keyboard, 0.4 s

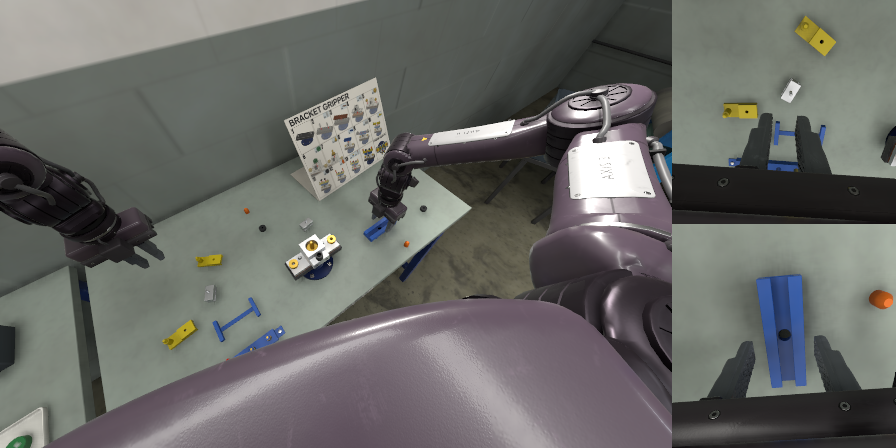R 153 626 411, 0 100 0, 62 0 -79, 54. L -400 447 200, 0 100 0, 80 0 60, 21. Base. Camera 678, 0 84 54, 100 0 0

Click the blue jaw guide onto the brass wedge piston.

R> d2 f17
